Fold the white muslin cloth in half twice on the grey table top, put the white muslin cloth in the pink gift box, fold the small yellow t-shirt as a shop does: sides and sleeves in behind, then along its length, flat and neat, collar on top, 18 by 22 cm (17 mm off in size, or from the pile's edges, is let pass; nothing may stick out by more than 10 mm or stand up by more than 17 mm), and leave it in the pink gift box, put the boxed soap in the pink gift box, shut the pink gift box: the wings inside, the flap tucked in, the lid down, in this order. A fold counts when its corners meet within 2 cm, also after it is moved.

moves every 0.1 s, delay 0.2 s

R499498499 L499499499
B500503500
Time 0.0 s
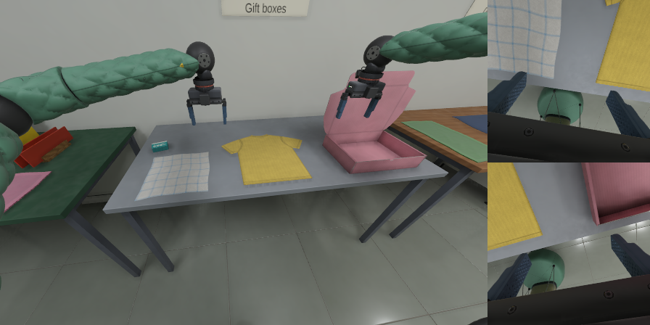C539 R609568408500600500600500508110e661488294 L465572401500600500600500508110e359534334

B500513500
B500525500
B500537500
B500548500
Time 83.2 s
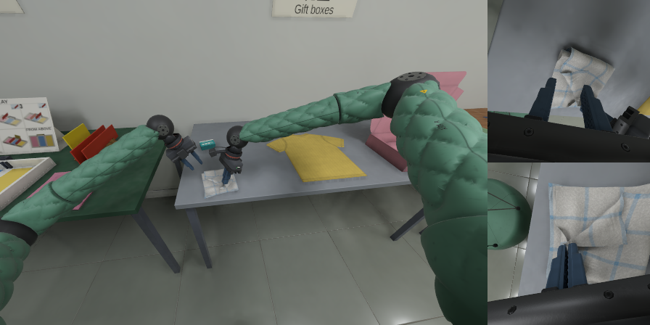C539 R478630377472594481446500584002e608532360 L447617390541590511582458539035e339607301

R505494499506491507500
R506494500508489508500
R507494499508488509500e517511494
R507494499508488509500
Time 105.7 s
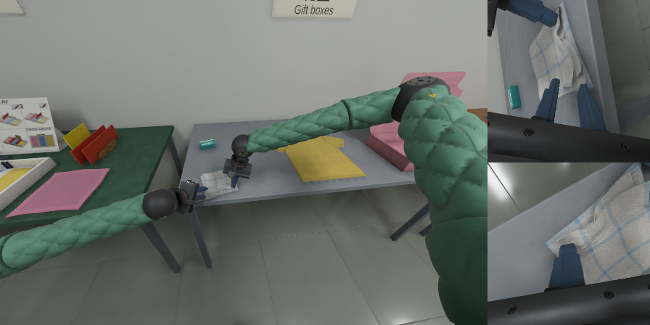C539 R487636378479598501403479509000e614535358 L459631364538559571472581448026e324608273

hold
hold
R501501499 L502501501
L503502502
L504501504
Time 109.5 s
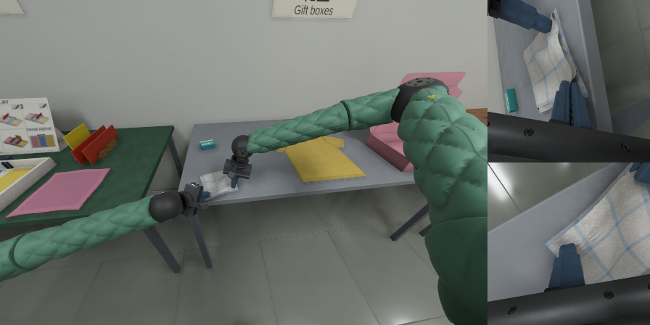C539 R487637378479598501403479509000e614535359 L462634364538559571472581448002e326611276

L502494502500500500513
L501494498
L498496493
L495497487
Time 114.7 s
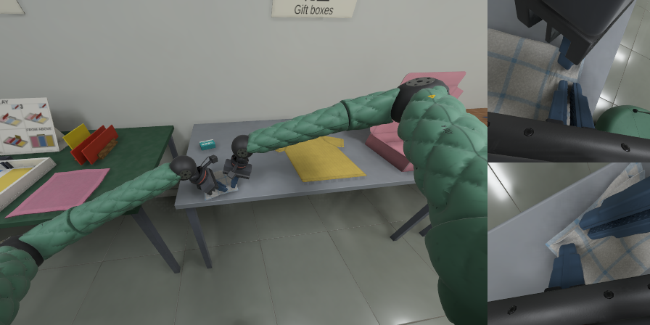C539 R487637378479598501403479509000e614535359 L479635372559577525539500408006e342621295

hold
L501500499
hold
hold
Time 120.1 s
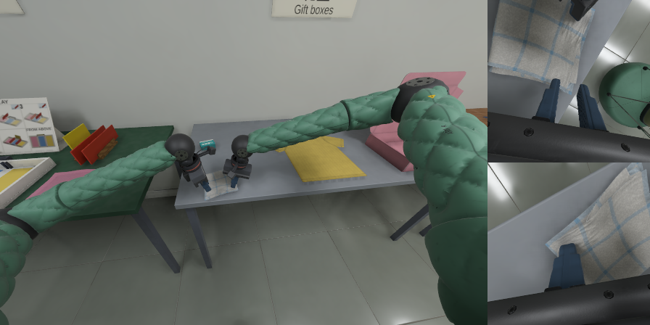C539 R487637378479598501403479509000e614535358 L463623364523596516548503412025e340604305

L503499499503482500496
L503498499503482500500
L503498498503482500500
L503499498503482500500
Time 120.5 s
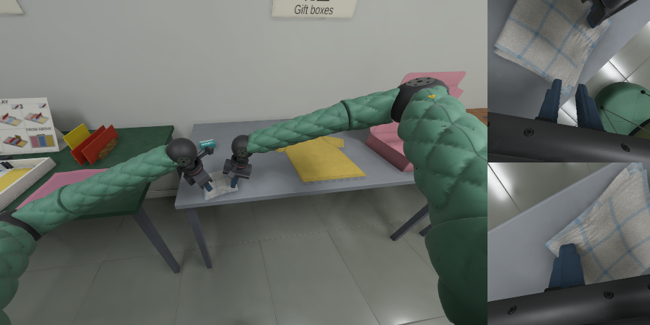C539 R487637378479598501403479509000e614535358 L463623364517595525569506428021e342606306

L502499499503482500496
L502499499503482499500
L502499499503482499500
L503499499503482500500e511506508
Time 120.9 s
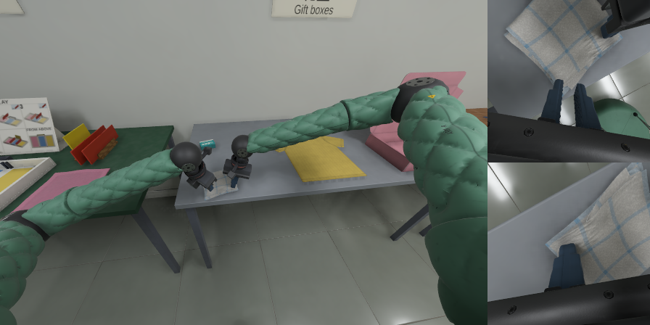C539 R487637378479598501403479509000e614535358 L464623363511594533586508449017e345609308

L503499499504482500495
L503499499505482499500
L503500499506483499500
L502500500506483499500e507500508
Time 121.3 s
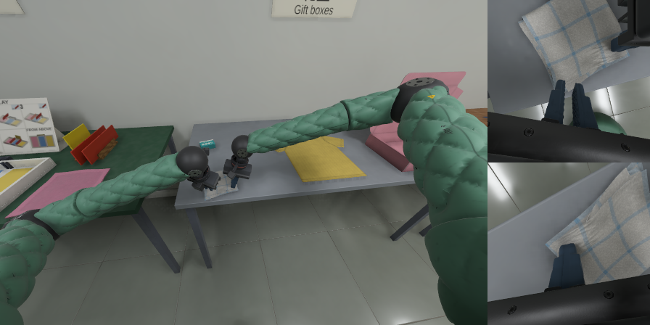C539 R487637378479598501403479509000e614535358 L465624363502592540596509474012e349612310

L502501500506483499497e503490510
L502502499506483499500e503486512
L503504499507483498500e506487512
L503504499507483498500e506488513
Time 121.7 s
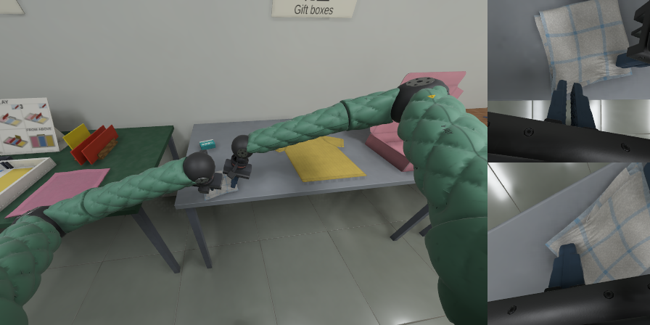C539 R487637378479598501403479509000e614535358 L465625363494589546599509496008e351611313

L502504500506483499500e507488514
L502505500506483499500e509489514
L502505500506483499492e509489514
L503505499506483498500e511488515
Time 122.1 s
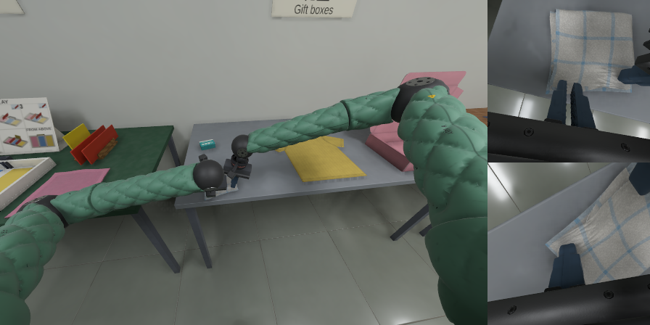C539 R487637378479598501403479509000e614535358 L466627364482583552597506524008e354605320

L503505499506483498500e511489515
L502504500505487499500e509490512
L501502500503491500500e505494508
L500500500501496500500
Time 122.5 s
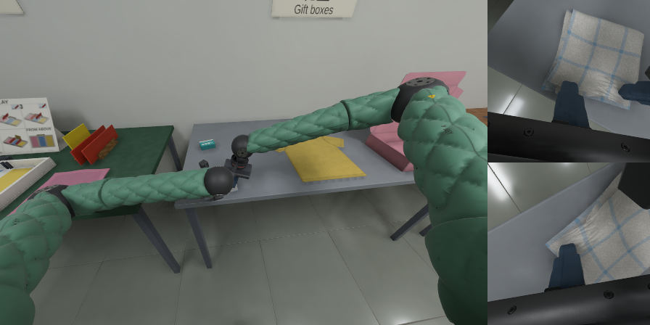C539 R487637378479598501403479509000e614535358 L467629364473580554590501545000e358601325

hold
hold
hold
L499503499499507499500e487486496
L497508500497513498500e478475492
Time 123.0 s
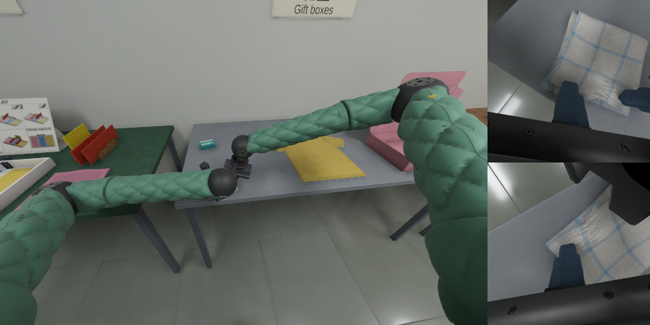C539 R487637378479598501403479509000e614535358 L467630364470579553587500549000e359599327

L497510500498511499500e482480493
L498511500499506499500
L501507500
hold
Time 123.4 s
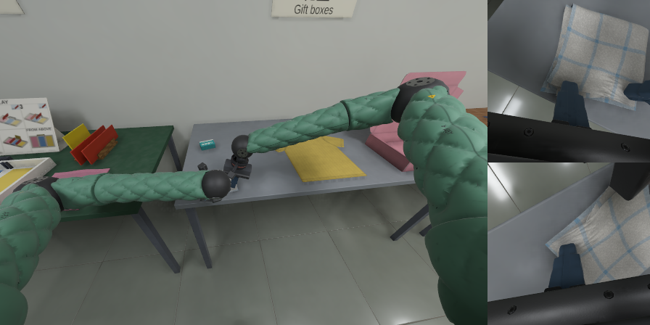C539 R487637378479598501403479509000e614535359 L466634364478581555593500538000e353592324

L501499499
hold
hold
L500499499
L500500499
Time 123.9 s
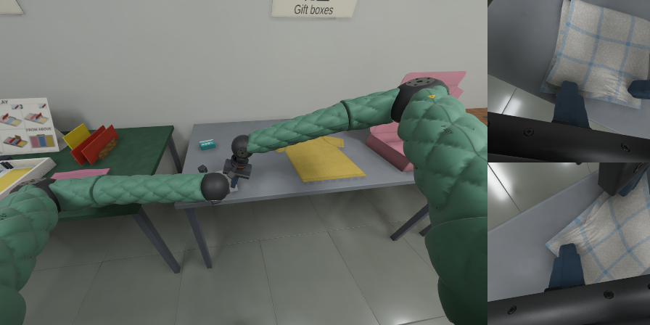C539 R487637378479598501403479509000e614535358 L466635364479581555593499537000e353593324

hold
L501500499
L501500499
hold
L500500499
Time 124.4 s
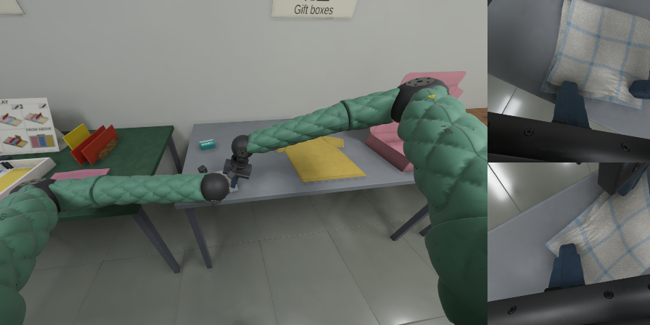C539 R487637378479598501403479509000e614535358 L466636364479581555593499537000e353593324

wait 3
L499500499
L497500498
L496500498
L496500498
L496500498
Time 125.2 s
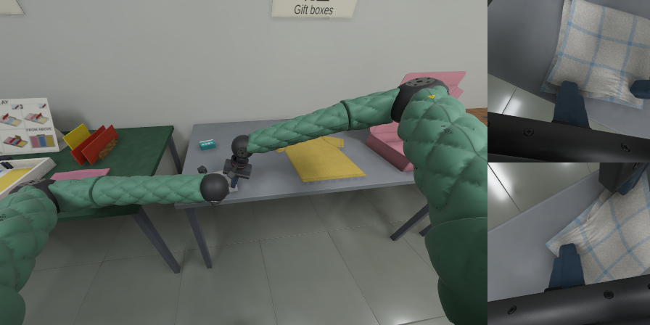C539 R487637378479598501403479509000e614535358 L465636364479581555593499537000e352593323

L496500498
L496500498
L496500498
L495500498
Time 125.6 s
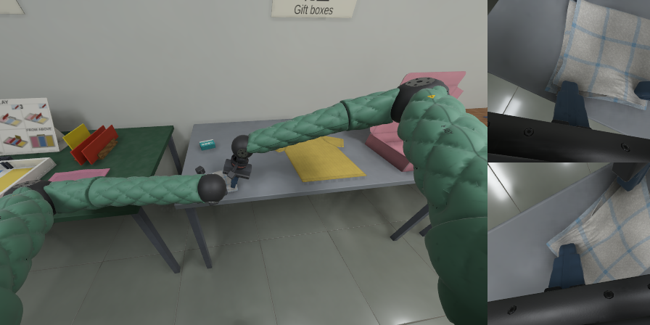C539 R487637378479598501403479509000e614535359 L463636364479581555593499537000e350593322

L496500498
L497500498
hold
hold
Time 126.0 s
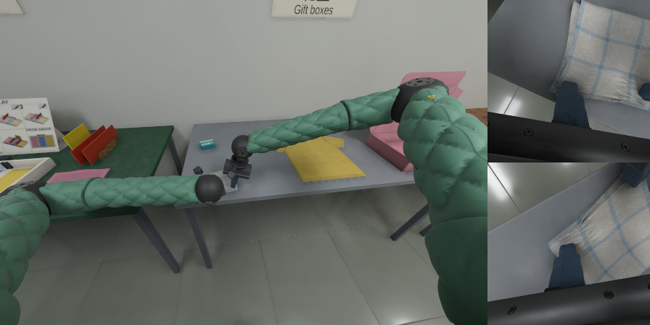C539 R487637378479598501403479509000e614535359 L462636363479581555593499536000e349593320

hold
R500496499 L500494499499499501500
R500490499500499499510 L500489498499499501510
R500485499500496499509 L500486497500499499507
R499484499501492498524 L499486495501498497507
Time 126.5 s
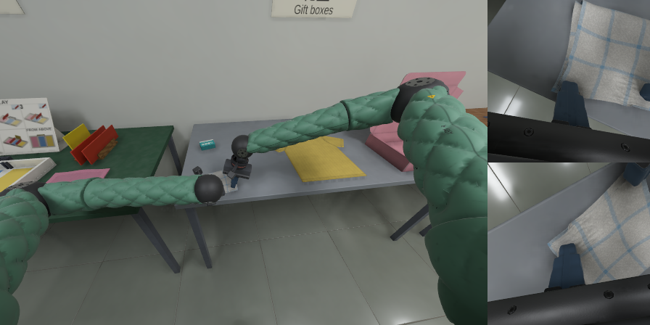C539 R487636378479598501403479509000e614534358 L462635363478581554593500537000e349592321

R495485501501487497500 L496487493502497494500
R490487503501484497531e482497507 L494490491502497492514
R487489505501482497500e479497508 L491491490502497490500
R486489506501483497506e479498508 L489491489502497491500
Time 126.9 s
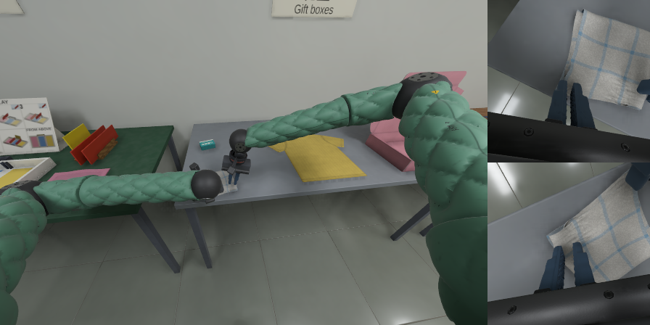C539 R485630378482598499402482495033e611531359 L460630361482582555592494540018e345592317

R488491505500487498500e482502507 L491493490501497493500
R492493503500491499500 L495495492501498496500
R497496501 L499497496500499498500
R500498500 L501498499500500499503
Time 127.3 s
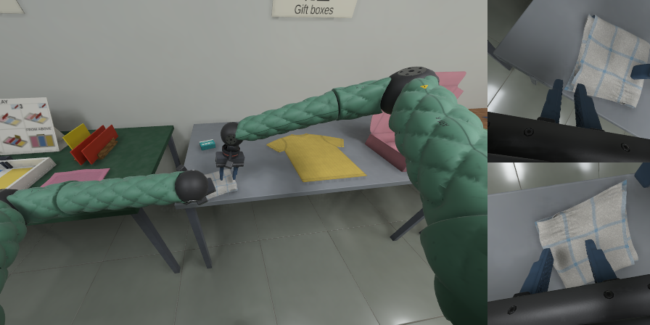C539 R480626381486599496404486474045e605530361 L457627357489582556588482544018e339592310

R501499500500500500500
hold
hold
hold
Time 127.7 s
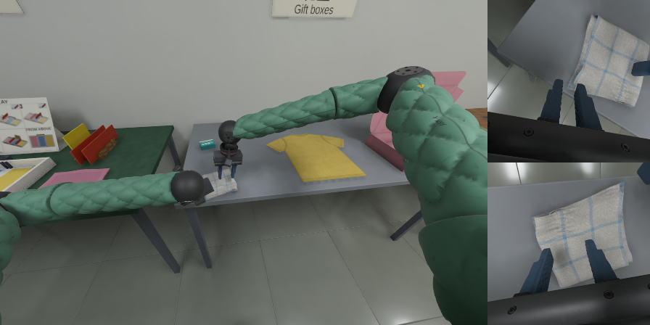C539 R479626381487599496405486472045e604530361 L456627357490582556588481544021e338592309

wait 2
L501499499
R501499499e496502503 Le500496500
Re496501503 Le500494499
Re496500504 L501499499e500494498
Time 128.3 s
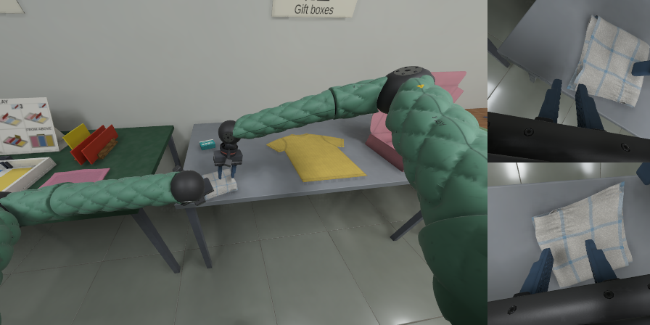C539 R479626381487599496405486472045e604530361 L456627357490582556588481544021e338592309

Re495500504 Le500495497
Re495498504 Le500494496
R501500499e495498505 Le500492496
Re494497505 Le500491495
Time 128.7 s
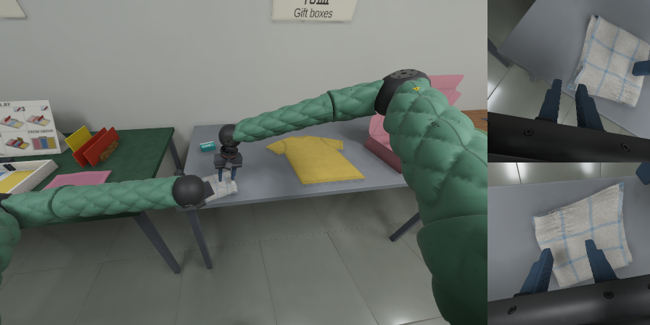C539 R479630381487599496405486472045e603532362 L456631357490582556588481544021e338593309

Re494496505 Le501490495
Re494495505 Le501489495
Re494495504 Le501489496
Re494496504 Le501489496
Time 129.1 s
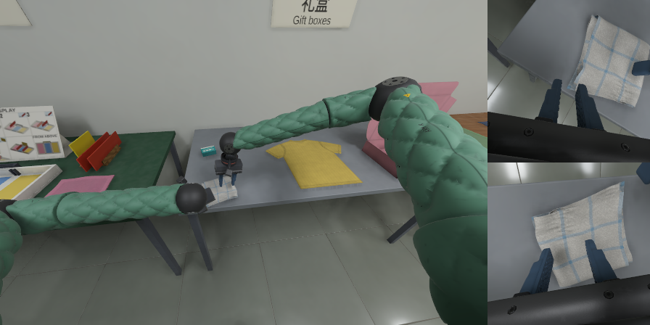C539 R479640381487599496405486472045e602537363 L456641356490582556588481544021e338598306

Re494497504 Le501490496
Re494497504 Le501489496
Re494496504 Le501489496
Re494496503 Le502489496
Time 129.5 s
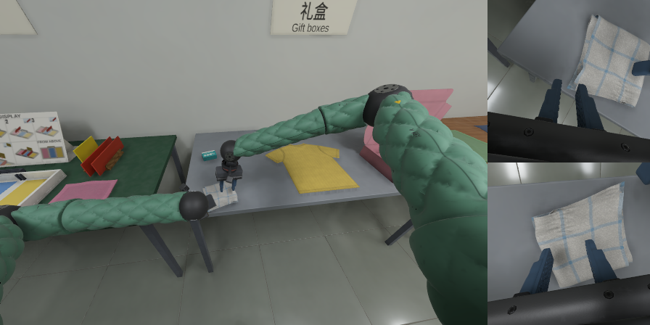C539 R480649381487599495405486472045e600542364 L456649356490582556588481544021e339601304

Re493496503 Le502488496
Re493495503 L501498499e502487497
R501498499e493495503 Le502488497
Re495499502 Le502491498
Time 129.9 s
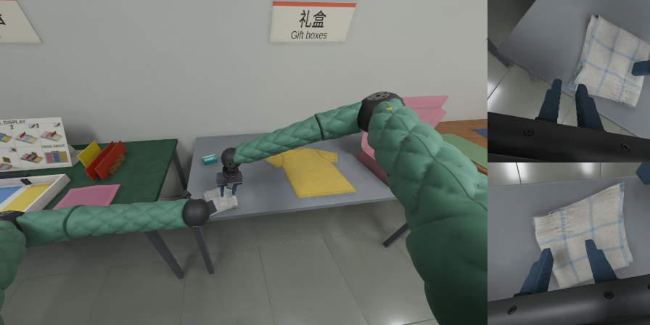C539 R479658381487599496405486472045e599547365 L456658356490582556588481544021e339605303

R501498499e496501502 L501498499e502493499
Re496501502 Le501495500
Re496501501 Le501496500
hold
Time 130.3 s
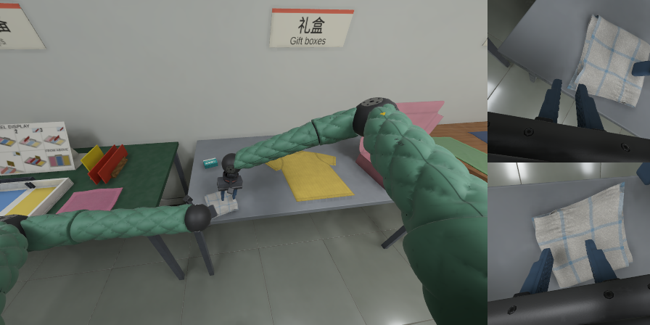C539 R480663381487599496405486472045e598550366 L456663356490582556588481544021e339607302

hold
hold
hold
R497498500501500499500 L500498496502500497500
R493498501501499499500 L499498494504501493505
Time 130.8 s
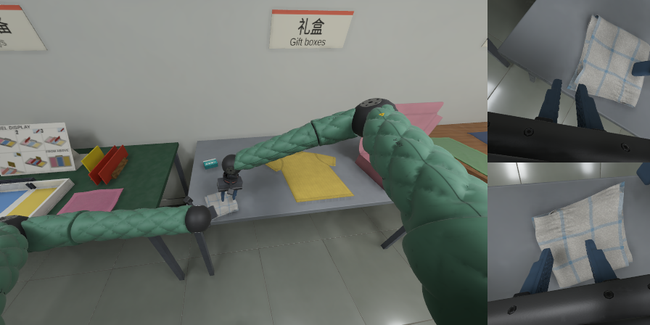C539 R480664381487599496405486472045e598550366 L456664356490582556588481544021e340607301

R489498502501499498500 L496498491506501488500
R488498503501499498500 L496497490508501486509
R488498503501499497500 L496498488509501485500
R490499503501499497500 L497498489508502485503e478495464
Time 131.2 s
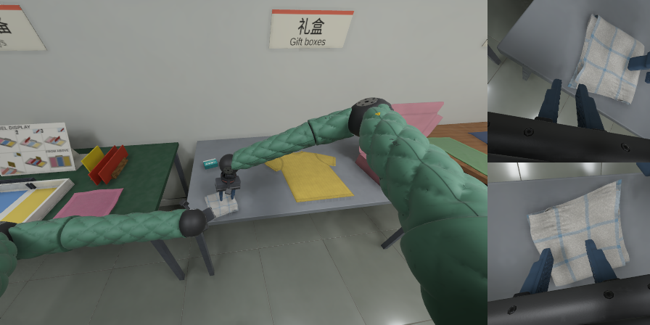C539 R477664381489599496405488471045e594550366 L455664354498580560586471542026e335608295

R490499503501499498500 L497498489508502485500e479494464
R492499503501499498500 L496498489508502485503e481494464
R493499501501498498500 L497499489507502484500e482494464
R493499500502499498500 L496499489506502484504e483492465
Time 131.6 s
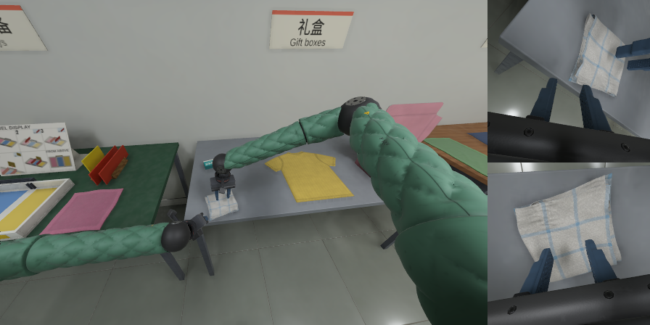C539 R472664384493600498405492469045e586550369 L454664350518569570576445535036e324606275

R494500500501499498500 L496500490503503484500
R495503499501499498500 L497503490501504483503
R496505500 L497504491500504483500
R497506499501500499500 L497506490500504483503
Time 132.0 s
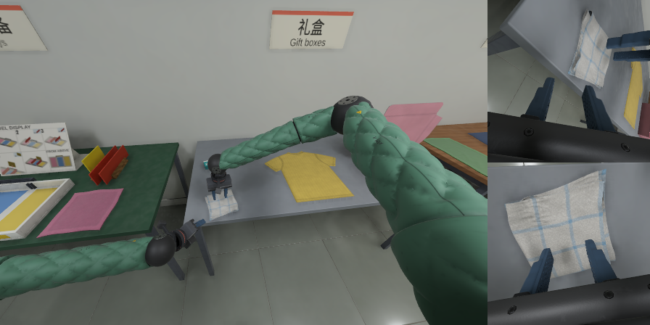C539 R469664384496600499406496467045e581550370 L452664346536558573562427528043e318603261

R497507499500500498500 L497507490500505483500
R497509499 L497508490500505483503
R497511499500499499500 L496509490499504483500
R499510499501499499500 L497510490499504484500e500509476
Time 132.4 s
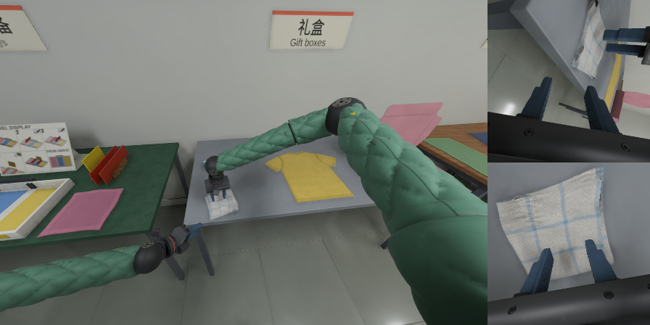C539 R467668384498600499406498467045e577552370 L450667342554547570544414525049e314602248

R499507499 L498508492500503488500e502513477
R500505500501500499500 L499506494500502492500e504516479
L500502497500501496500e503512487
hold
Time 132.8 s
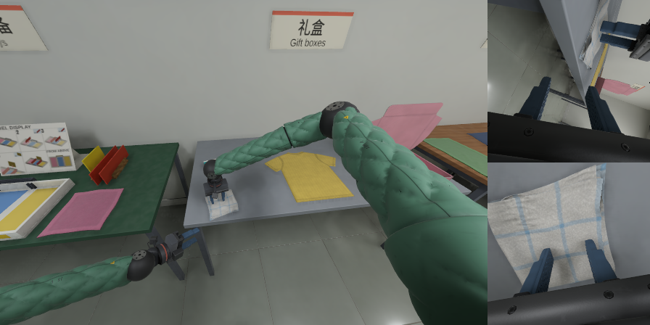C539 R466672384500600500406500466045e575554371 L449672339565536567527407524049e315607238

R501498499
hold
hold
R500499499
R500500499
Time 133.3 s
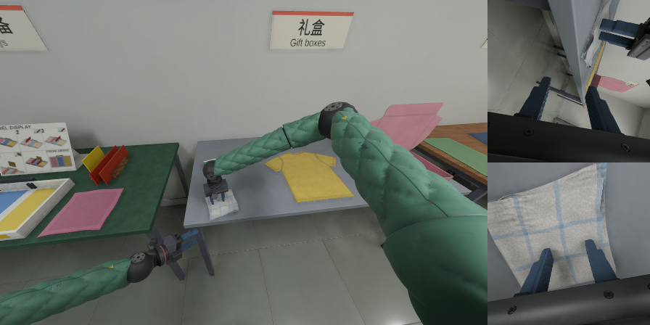C539 R466673384500600501406501466045e575554371 L449672339567535566525406524049e315608236

R501501499
hold
R501500499
R501501499
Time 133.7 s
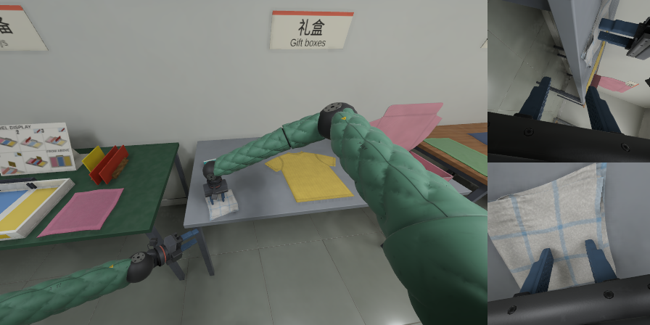C539 R466673384500600501406501466045e575555371 L449672339567534566525406524049e315607237

R501501499
R501501499
hold
hold
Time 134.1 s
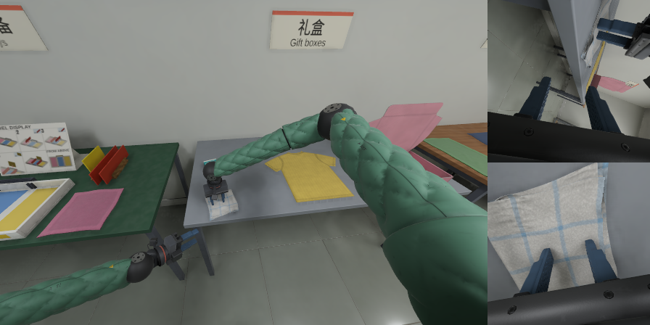C539 R466674384500600501406501466045e575556371 L449672339567534566525406524049e315607236

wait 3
R501499499
R501500499
hold
R501499498
R502500497
R502500495
R502500494
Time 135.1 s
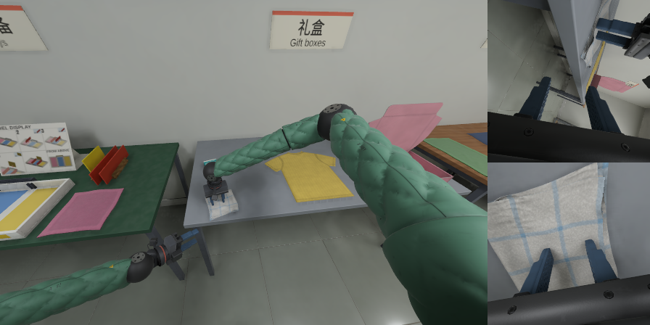C539 R466675384500600501406500466045e575556371 L449672339567534566525406524049e315608237

R501500494
R501500494
R502500494
R502500494
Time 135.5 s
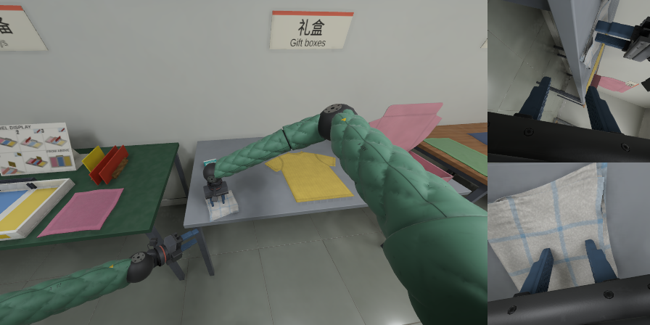C539 R466675383500600501406500466045e575556371 L449672339567535566525406524049e315608237

R502500495
hold
hold
hold
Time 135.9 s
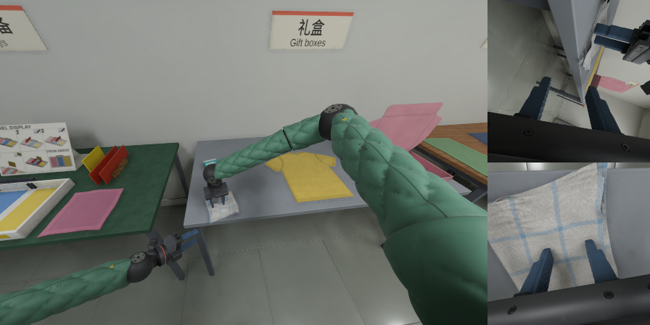C539 R466675381500600501406500466045e576556371 L449672339567534566525406524049e315608237

R501500498
R501500496
R502500493
R502500492
R502500491
R502500491
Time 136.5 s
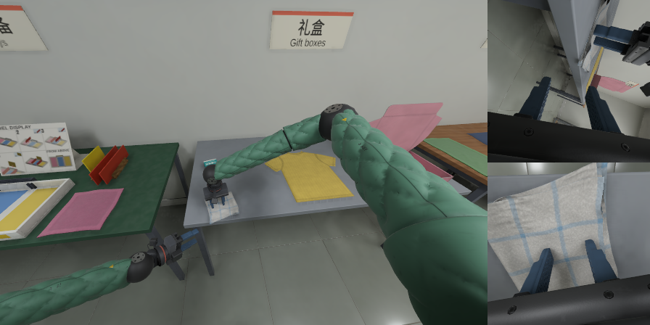C539 R466675380500600501406500466045e576556371 L449672339567534566525406524049e315608237

R503500491
R503500491
R502500491
R502500491
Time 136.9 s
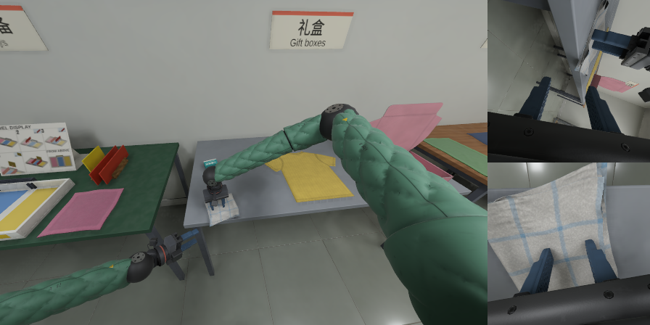C539 R467675377500600501406500466045e576556371 L449672339567534566525406524049e315608237

R502500492
R502500494
hold
R502500498
